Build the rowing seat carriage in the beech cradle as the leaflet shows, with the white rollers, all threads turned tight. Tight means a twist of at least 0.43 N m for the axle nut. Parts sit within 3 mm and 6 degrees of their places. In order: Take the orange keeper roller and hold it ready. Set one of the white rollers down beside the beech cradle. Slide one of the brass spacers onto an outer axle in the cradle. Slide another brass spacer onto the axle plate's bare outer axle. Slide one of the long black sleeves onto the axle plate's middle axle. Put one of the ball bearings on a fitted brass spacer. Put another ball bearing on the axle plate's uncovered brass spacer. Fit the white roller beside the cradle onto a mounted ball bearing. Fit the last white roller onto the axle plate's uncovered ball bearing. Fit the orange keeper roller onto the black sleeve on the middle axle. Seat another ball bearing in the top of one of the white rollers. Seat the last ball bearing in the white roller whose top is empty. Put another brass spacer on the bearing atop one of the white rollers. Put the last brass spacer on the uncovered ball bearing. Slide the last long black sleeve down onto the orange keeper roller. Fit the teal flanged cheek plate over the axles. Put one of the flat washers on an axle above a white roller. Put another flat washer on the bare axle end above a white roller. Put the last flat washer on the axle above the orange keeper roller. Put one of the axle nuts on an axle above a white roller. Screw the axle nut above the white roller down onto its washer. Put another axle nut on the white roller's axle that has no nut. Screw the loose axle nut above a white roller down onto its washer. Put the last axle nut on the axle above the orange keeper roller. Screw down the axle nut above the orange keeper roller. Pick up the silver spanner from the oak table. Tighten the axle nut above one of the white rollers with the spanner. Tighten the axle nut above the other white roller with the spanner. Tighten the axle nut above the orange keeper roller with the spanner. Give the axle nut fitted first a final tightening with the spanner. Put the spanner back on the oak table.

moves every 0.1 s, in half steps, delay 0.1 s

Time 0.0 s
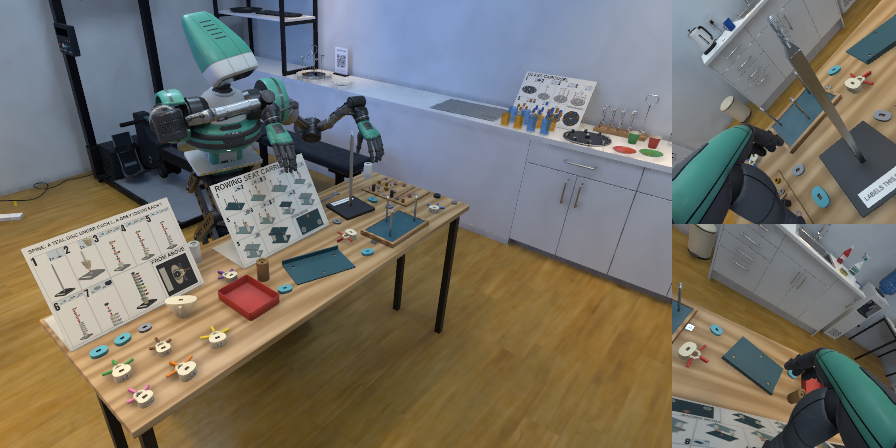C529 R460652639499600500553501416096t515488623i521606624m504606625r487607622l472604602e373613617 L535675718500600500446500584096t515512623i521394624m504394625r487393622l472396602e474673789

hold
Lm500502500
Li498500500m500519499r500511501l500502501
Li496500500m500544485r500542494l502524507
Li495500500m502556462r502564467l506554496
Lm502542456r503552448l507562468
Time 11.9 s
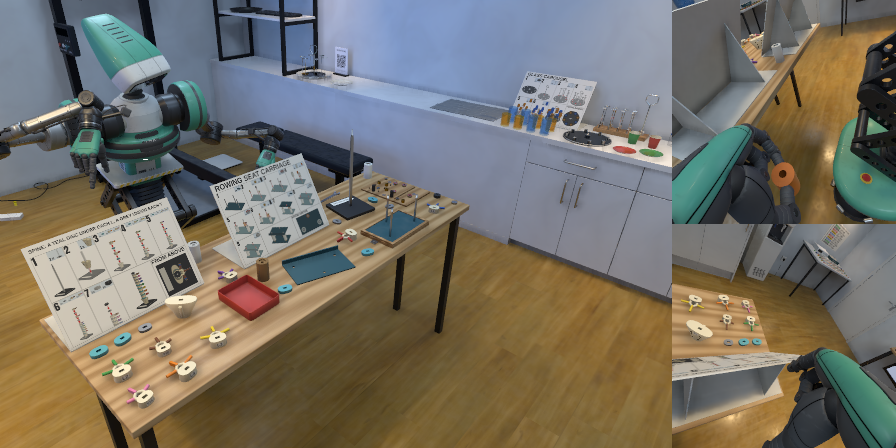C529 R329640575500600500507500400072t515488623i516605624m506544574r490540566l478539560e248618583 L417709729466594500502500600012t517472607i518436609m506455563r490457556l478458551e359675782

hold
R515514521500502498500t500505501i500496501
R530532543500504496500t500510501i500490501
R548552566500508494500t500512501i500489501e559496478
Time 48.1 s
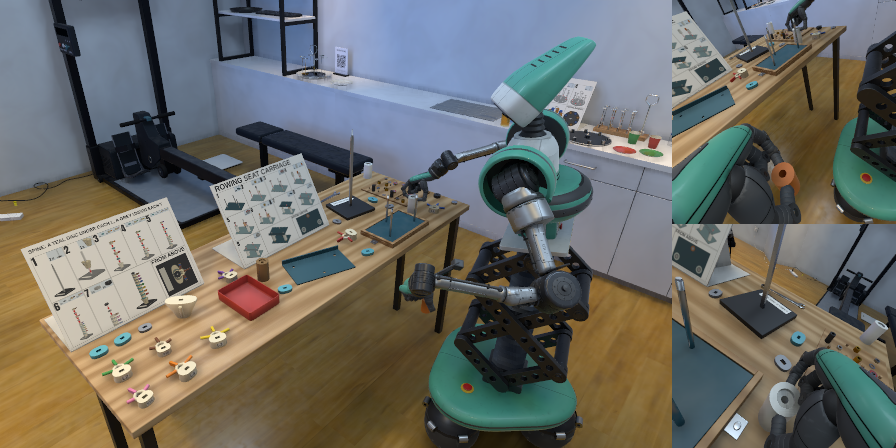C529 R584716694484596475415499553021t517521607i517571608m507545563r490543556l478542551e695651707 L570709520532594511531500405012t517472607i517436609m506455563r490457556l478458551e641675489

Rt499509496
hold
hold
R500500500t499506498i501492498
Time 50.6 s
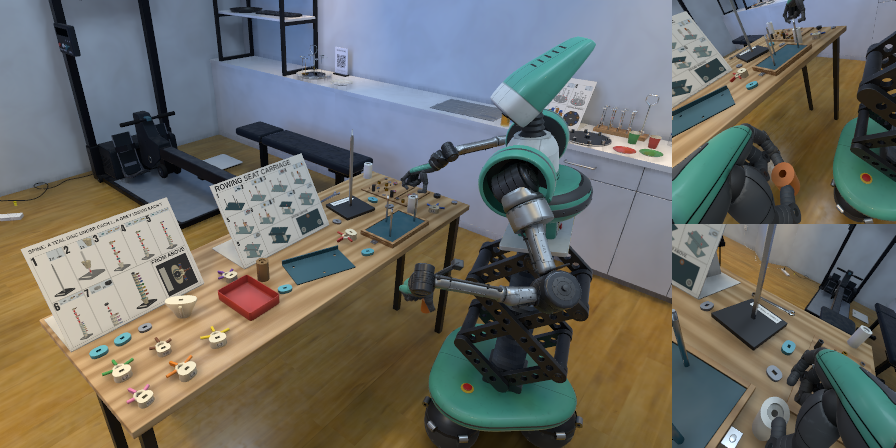C529 R582704696481595477422499563020t517523607i517571608m507544574r490540566l478539559e693650707 L570709520532594511531500405012t517472607i517436609m506455563r490457556l478458551e641674489

R436498560498574502500t500497500i501496500m500500501r500499500l501500500 Li502510495
R432494570496576502500t501501499i501494499
R448504564498578502500t501503500i501496500l500500501
R474528545498576502500e423536479
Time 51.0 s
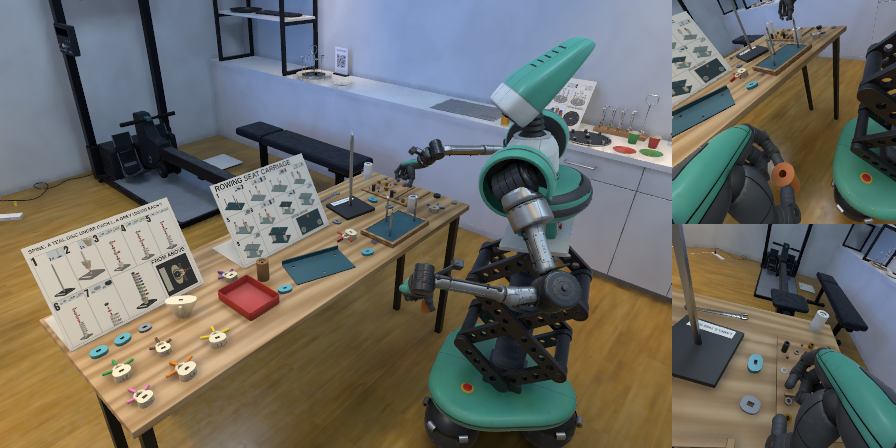C529 R571703707471595486457500590020t517522606i517569608m507544574r490540566l479539559e681663704 L570709520532594511531500405012t517472607i518436608m506455563r490457556l478458551e641675489

R512562512500576502500t499500500i500498500m500500499r500501499e452502498
R540584491500570502500t500503499i501494498m500500497r500501498l500500498e470480511
R544584486502550502500t500499500i500499500m499500500r500501500l500499500e480484509
R528566491502528502500t500503499i500497499m500500499r500500499l500500499e484492503
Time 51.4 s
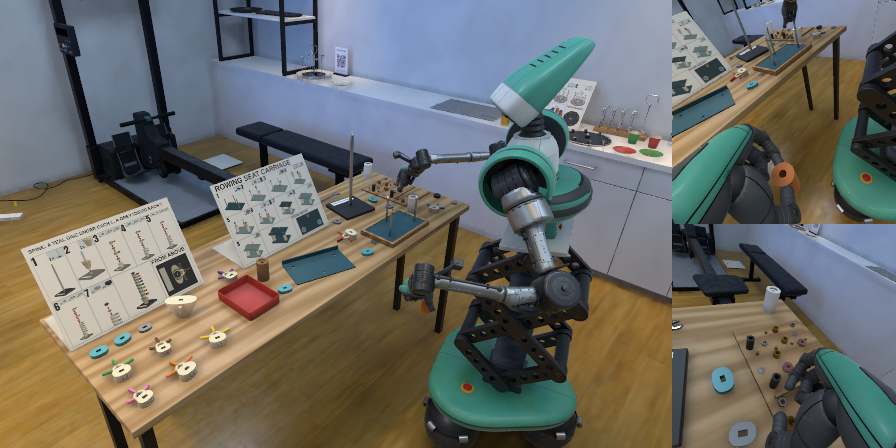C529 R572716711466594504513501599014t517526606i518565607m507544573r490540565l479539559e668665703 L570709520532594511531500405012t517472607i518436608m506455563r490457556l478458551e641674489

R512538496500512500500t500500501i499503501m500500502r500500501l500500501e490498500
Rm500500501
hold
hold
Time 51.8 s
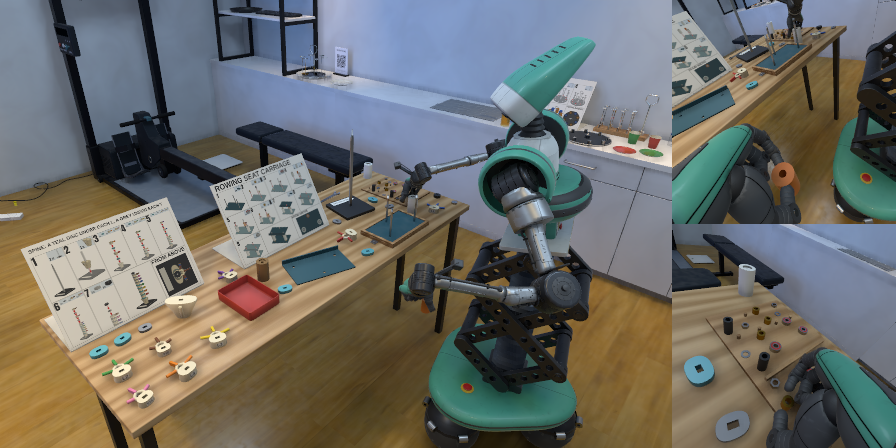C529 R575723711466594507521500598014t517526607i517567607m506544574r490540566l479539559e667665703 L570709520532594511531500405012t517472607i518436608m506455563r490457556l478458551e641675489

R506508506500504500500
R512520512500508498500
R512526512
R506524506e500498502
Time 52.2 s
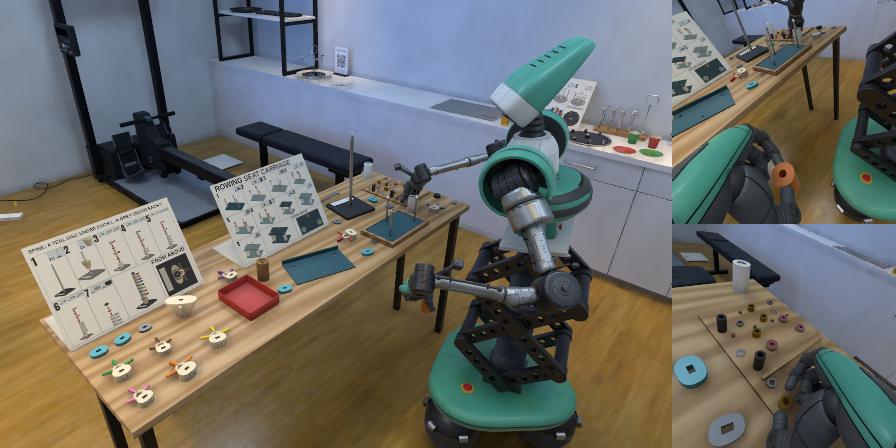C529 R576726713467594508524500597014t517526607i517567608m506544574r490540566l478539559e667665703 L570709520532594511531500405012t517472607i518436608m506455563r490457556l478458551e641675489

R504514502e498494502
hold
hold
Rt500503499i500497500
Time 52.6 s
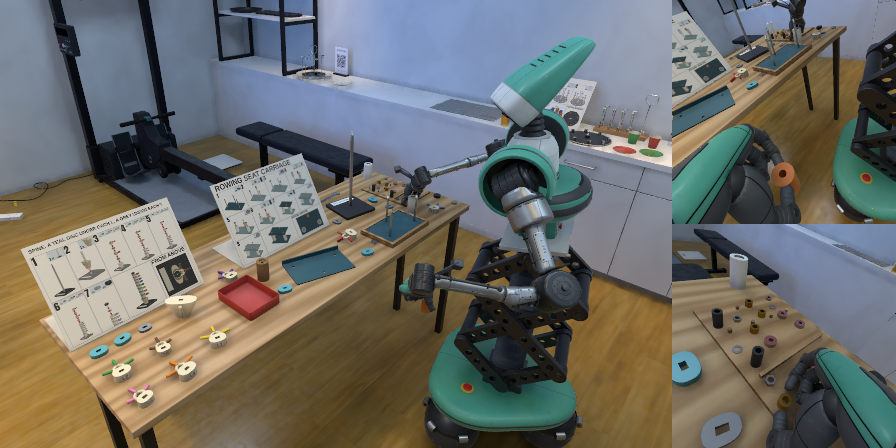C529 R577728713467594508524500597014t517526607i517567608m506544574r490540566l478539559e667665703 L570709520532594511531500405012t517472607i518436608m506455563r490457556l478458551e641674489

Rt500505499i500495500
Rt500505500e496494504
Ri501495500
Ri501495500
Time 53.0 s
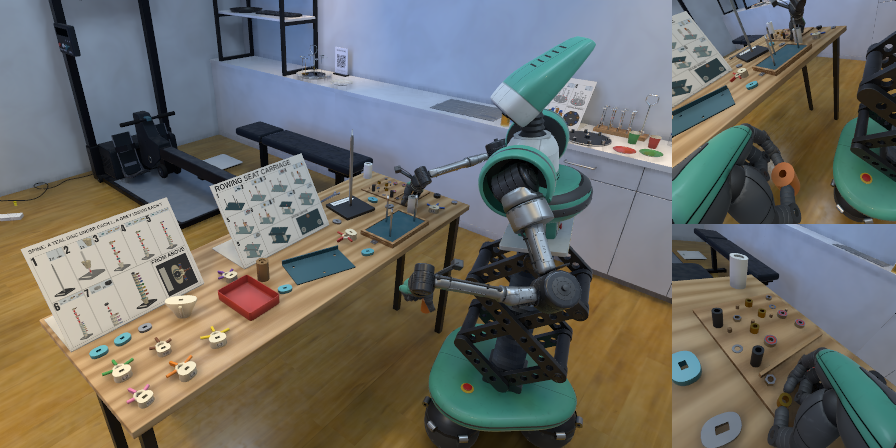C529 R577728713467594508524500597007t517531607i518562608m506544574r490540566l478539559e667664703 L570709520532594511531500405012t517472607i518436608m506455563r490457556l478458551e641674489

Rt500502500i500495500
Rt500502500i500495500
Rt501500499i500499499
R500500500t501502498i501497498m500500498r500500498l500500499
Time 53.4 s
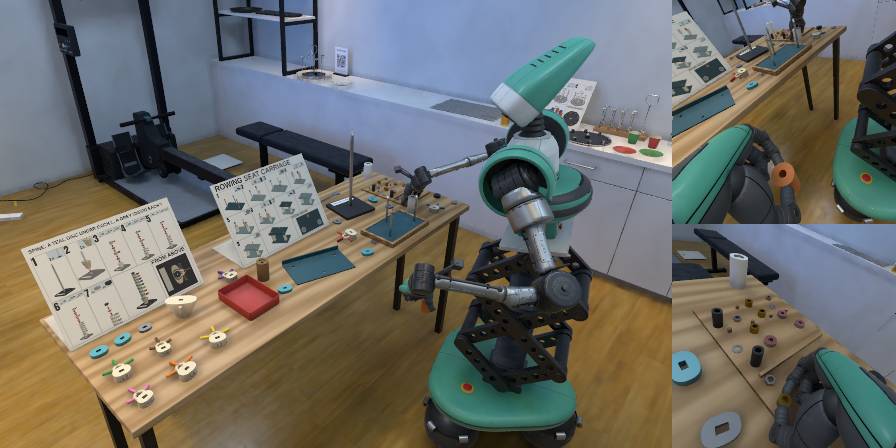C529 R577728713467594508524500597005t517532607i518559608m506544574r490540566l478539559e667664703 L570709520532594511531500405012t517472607i518436608m506455563r490457556l478458551e641674489

Rt501505497i501495497m500500497r500500497l501500497
Ri501495497m500500497
Rt500506498i501493497m500500497r500500497l501501497
Rm500500497r500500497l501501497e496492504
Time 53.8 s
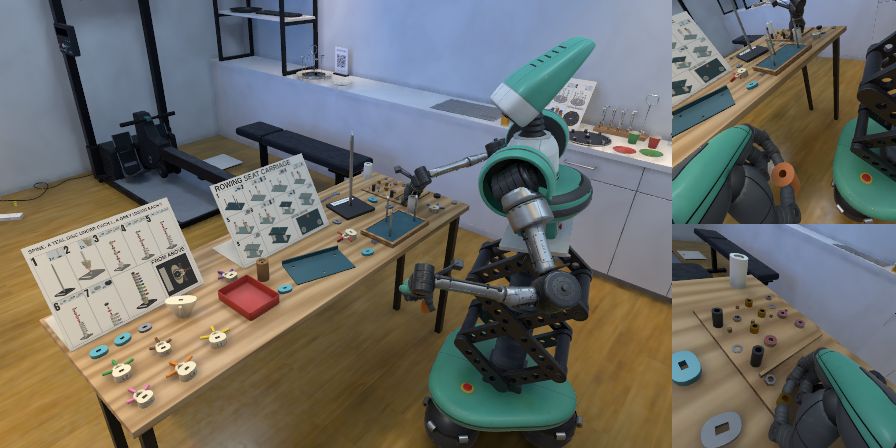C529 R577728713467594508524500597004t518533606i518559608m506544571r490540563l479539557e667664703 L570709520532594511531500405012t517472607i518436608m506455563r490457556l478458551e641674489

Rm500500497
Rm500500497r500500497l500500498
R500500500
Rm500500497r500501497l500500498
hold
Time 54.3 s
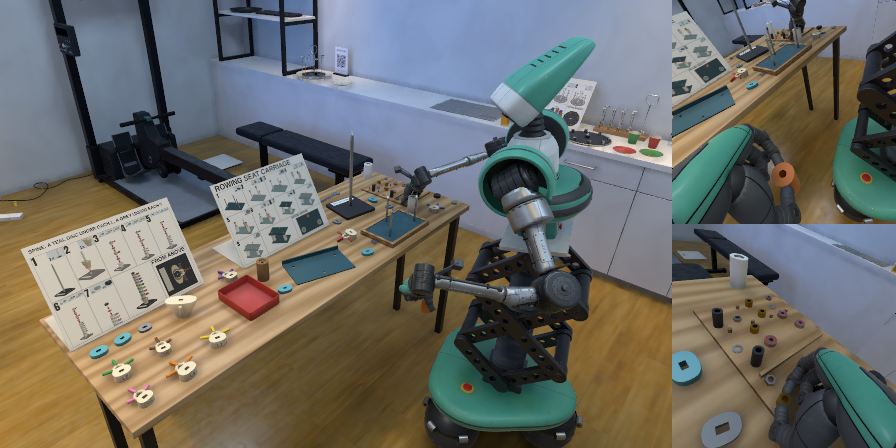C529 R577728713467594508524500597003t518533607i518559608m506544566r490541558l479540553e667663704 L570709520532594511531500405012t517472607i518436608m506455563r490457556l478458551e641674489

Rm500500497l500501498
Rr499501498
hold
R500496500m500501499r499501499l500501499
R500478496
R498456490500502500500
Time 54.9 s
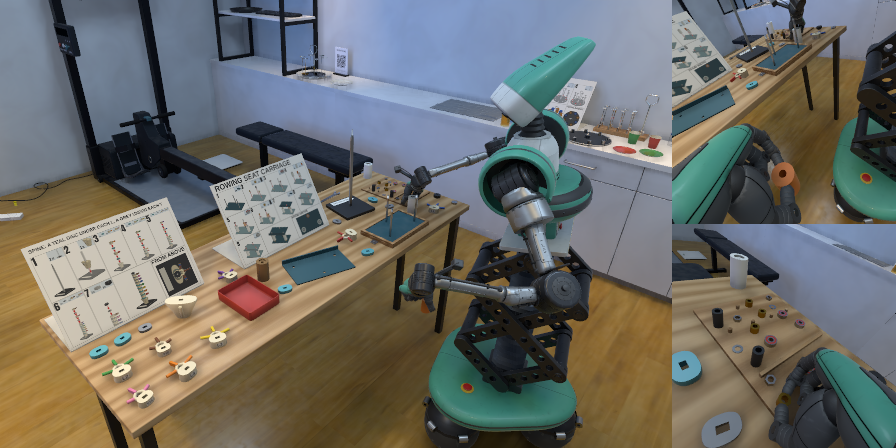C529 R577726713467594508524500597004t518533607i518559608m506545563r490542556l478542551e667662704 L570709520532594511531500405012t517472607i518436608m506455563r490457556l478458551e641674489

R491440470500504500500e484480509
R486432448500506500500e464470511
R479422423500508500500e442458510
R477414405500508500500e424448505
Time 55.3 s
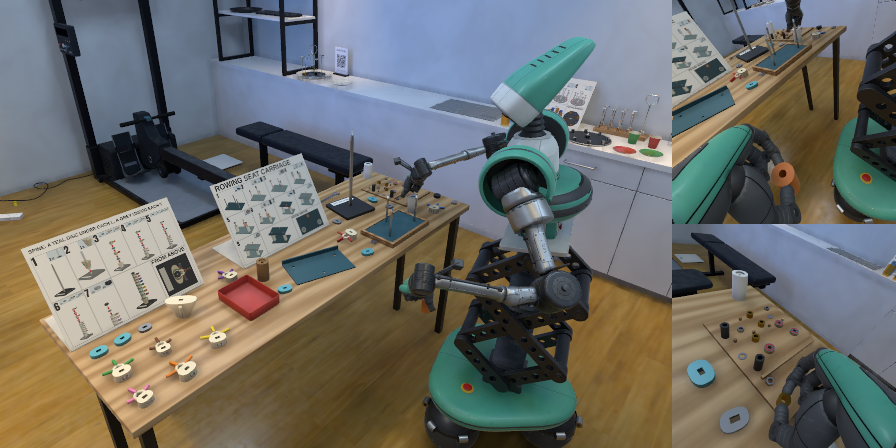C529 R575715705467594509527500596004t518533607i518559608m506545563r490542556l478542551e663659706 L570709520532594511531500405012t517472607i518436608m506455563r490457556l478458551e641675489

R476412393500500500500e420438501
R480418387498488500500e424430497
R486428380498472500500e434422494
R490436376500458498500e440414492
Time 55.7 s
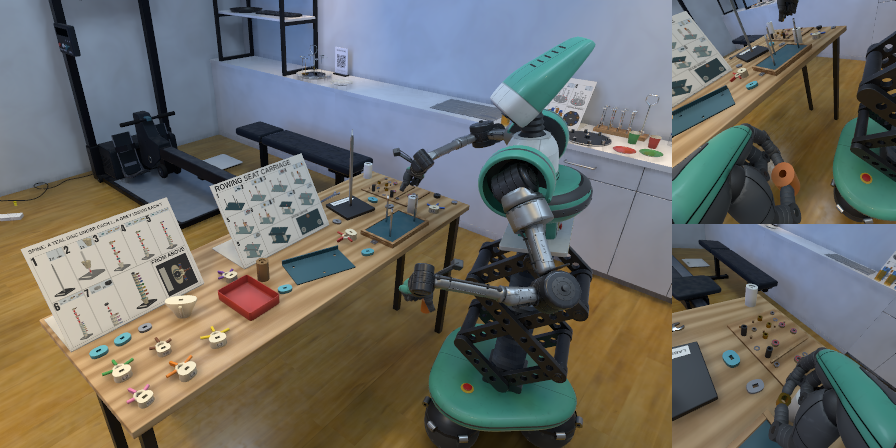C529 R570696680466594507521500598004t518533607i518559608m506545563r490542556l478542551e645643706 L570709520532594511531500405012t517472607i518436608m506455563r490457556l478458551e641674489

R487452372500450498500e437410484
R483470369500448498500e433426470
R473490371500456498500e426462455
R466504377498468500500t499505497r500501500e424492443
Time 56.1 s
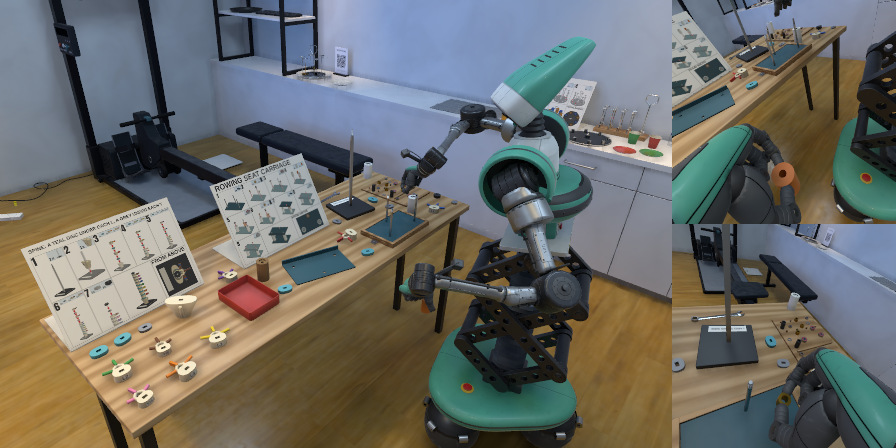C529 R568689657466594497490499600004t518533607i518559608m506545563r490542556l478542551e635631702 L570709520532594511531500405012t517472607i518436608m506455563r490457556l478458551e641674489

R466514401498482500500e430492442
R473514429498490500500e446488450
R485508463e473492473
hold
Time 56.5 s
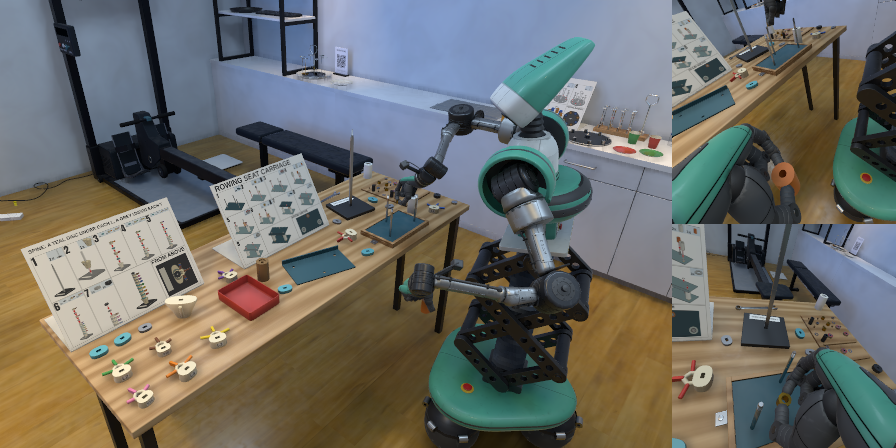C529 R561692639467594493478500598004t518533606i518559608m506545563r490543556l478542551e621628691 L569709520532594511531500405012t517472607i518436608m506455563r490457556l478458551e641675489

hold
hold
hold
R500500500
